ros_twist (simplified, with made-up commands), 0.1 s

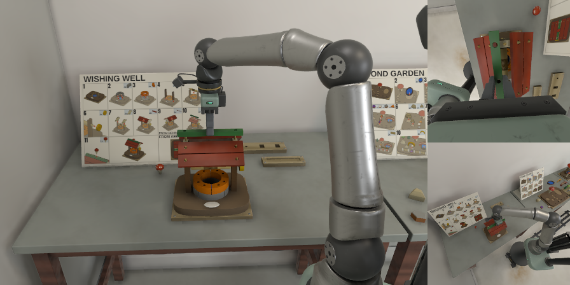R 481 -196 1169, 0 0 -100, 47 -88 0, 17. Camera 71 585 1611, 40 -78 -48, -89 -45 -1

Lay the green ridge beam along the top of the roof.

twist: {linear: {x: 0.026, y: -0.044, z: -0.002}, angular: {x: 0.00, y: 0.00, z: 0.08}}
gripper: {position: 0.008}
